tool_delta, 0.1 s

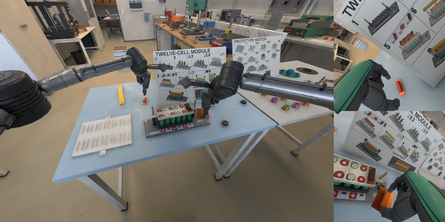R 149 330 371, 1 100 0, 15 -1 99, 21, tips 15 21 124, 15 71 125, 6 45 63, -10 43 56, -22 42 51. L -117 344 558, -14 99 1, -6 0 -100, 33, tips 15 -14 125, 15 -80 125, 6 -44 74, -10 -40 66, -22 -39 60. Base. Head 6 35. Camera 450, -1 67 74, 100 1 0

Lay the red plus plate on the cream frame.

R549496489500500484485t501514497i502487497m500500500r500500500l501500500 L483474533502488509499t500500500i500500500m500500500r500500500l500500499 B500500500 E500499
